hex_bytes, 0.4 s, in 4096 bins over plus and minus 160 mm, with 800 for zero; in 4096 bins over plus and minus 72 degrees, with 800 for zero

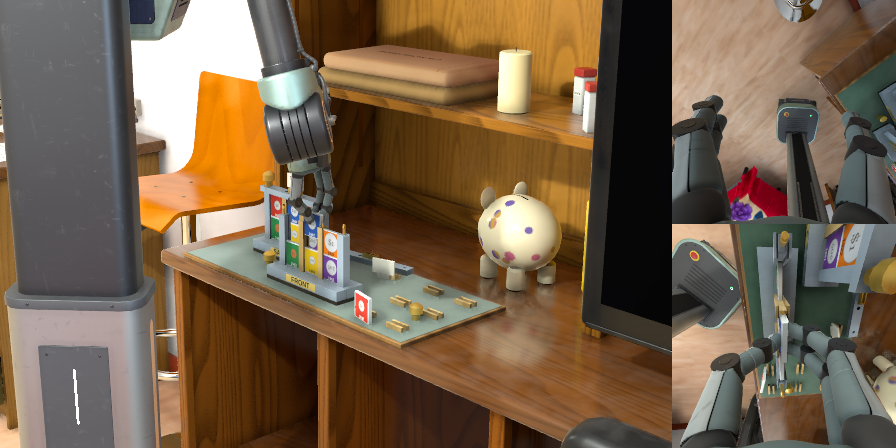R -44 587 1998, 7 100 6, 71 -9 70, 0, tips 0 -9 144, 12 9 146, -12 8 146. L -498 457 2286, 0 100 0, 100 0 -7, 126, tips 0 75 145, 12 -74 147, -12 -74 147. Base. Camera 741, 0 29 96, 100 0 0

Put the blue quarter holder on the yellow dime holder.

8047E18FF800800800F888006918D080093489B8009518AA800800800800800800000800800800800800800800800800800800800
